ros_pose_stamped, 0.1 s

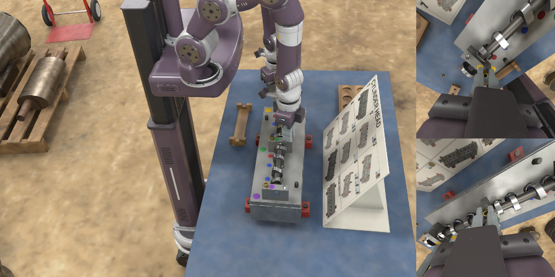R 325 -243 189, 0 0 -100, -31 -95 0, 12. L 273 -49 188, 0 -1 -100, -82 -57 0, 12. Base. Camera 386 -1273 1196, -22 69 -69, 98 19 -12
right_pose: {position: {x: 0.3249, y: -0.2428, z: 0.1889}, orientation: {x: 0.987, y: -0.158, z: 0.001, w: 0.001}}
right_gripper: {position: 0.0121}
left_pose: {position: {x: 0.2734, y: -0.0495, z: 0.1884}, orientation: {x: 0.886, y: -0.463, z: 0.002, w: 0.002}}
left_gripper: {position: 0.0121}
base: {forward: 0.0000, left: 0.0000, turn_left: 0.000}

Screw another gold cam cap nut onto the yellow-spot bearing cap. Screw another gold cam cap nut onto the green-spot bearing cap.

right_pose: {position: {x: 0.3253, y: -0.2430, z: 0.1873}, orientation: {x: 0.915, y: -0.404, z: 0.004, w: -0.001}}
right_gripper: {position: 0.0003}
left_pose: {position: {x: 0.2721, y: -0.0483, z: 0.1868}, orientation: {x: 0.737, y: -0.675, z: 0.003, w: -0.002}}
left_gripper: {position: 0.0003}
